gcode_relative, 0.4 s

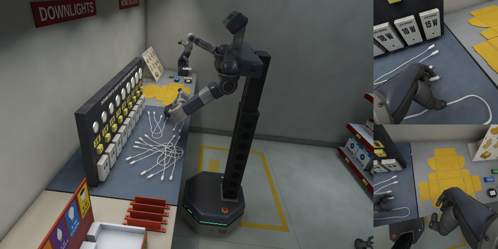R 356 -387 302, -27 51 -82, 69 -49 -53, 10, tips 17 29 106, 18 65 108, 6 43 75, -10 41 66, -21 39 59. L 403 -121 27, -16 -42 -90, -98 -3 19, 50, tips 15 -3 125, 15 -91 125, 6 -44 74, -10 -40 66, -22 -39 59. Base. Camera 227 1400 850, 3 -86 -50, -99 -8 8

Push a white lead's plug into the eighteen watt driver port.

T1 G91 G1 X0.0 Y0.0 Z0.0 A0.0 B0.0 C0.0 S9.4
T2 G91 G1 X25.8 Y13.1 Z18.2 A-1.1 B-4.0 C0.6 S49.4
